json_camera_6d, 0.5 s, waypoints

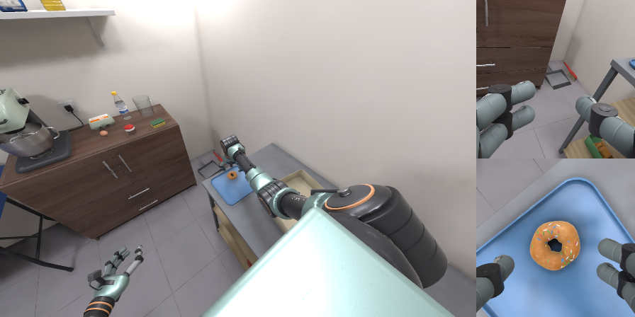R -35 60 912, 0 53 85, 100 -5 3, 71, tips 0 -44 146, 12 44 147, -12 43 147. L -385 336 573, -9 -41 91, 96 -27 -3, 34, tips 0 26 146, 12 -25 147, -12 -25 146. Base. Head -38 45. Camera 770, 0 -71 -71
{"right": {"position": [-0.035, 0.060, 0.912], "rotation": [-0.055, -0.845, 0.532, 0.998, -0.049, 0.026], "gripper": 0.071, "thumb": [0.000, -0.044, 0.146], "index": [0.012, 0.044, 0.147], "middle": [-0.012, 0.043, 0.147]}, "left": {"position": [-0.385, 0.336, 0.573], "rotation": [-0.254, -0.870, -0.423, 0.963, -0.269, -0.026], "gripper": 0.034, "thumb": [0.000, 0.026, 0.146], "index": [0.012, -0.025, 0.147], "middle": [-0.012, -0.025, 0.146]}, "base": [0.000, 0.000, 0.000], "head": [-0.663, 0.785]}

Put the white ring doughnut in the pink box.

{"right": {"position": [-0.035, 0.100, 0.957], "rotation": [-0.054, -0.849, 0.525, 0.999, -0.044, 0.032], "gripper": 0.071, "thumb": [0.000, -0.045, 0.146], "index": [0.012, 0.044, 0.147], "middle": [-0.012, 0.044, 0.147]}, "left": {"position": [-0.385, 0.335, 0.573], "rotation": [-0.255, -0.870, -0.423, 0.963, -0.270, -0.026], "gripper": 0.034, "thumb": [0.000, 0.026, 0.146], "index": [0.012, -0.025, 0.147], "middle": [-0.012, -0.025, 0.146]}, "base": [0.000, 0.000, 0.000], "head": [-0.660, 0.786]}
